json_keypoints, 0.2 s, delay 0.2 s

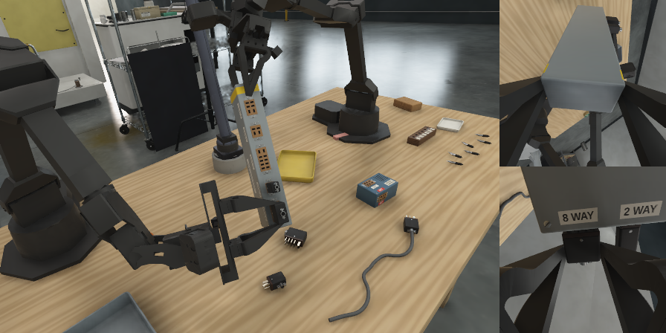R 417 -114 153, 25 97 4, -50 10 86, 31. L 261 -68 300, 39 -43 -81, 84 -19 50, 60. Camera 724 -309 464, -76 39 -52, 50 86 -7
{"right": {"points": [386.2, -230.5, 148.7, 429.5, -117.0, 131.5, 403.7, -112.0, 175.3]}, "left": {"points": [213.6, -16.8, 398.0, 294.5, -75.6, 320.5, 226.8, -60.6, 280.0]}}

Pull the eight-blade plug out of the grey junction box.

{"right": {"points": [391.6, -232.0, 153.8, 431.9, -118.1, 139.3, 411.0, -113.6, 174.2]}, "left": {"points": [214.0, -16.6, 398.2, 290.3, -74.4, 317.9, 231.8, -61.5, 282.9]}}
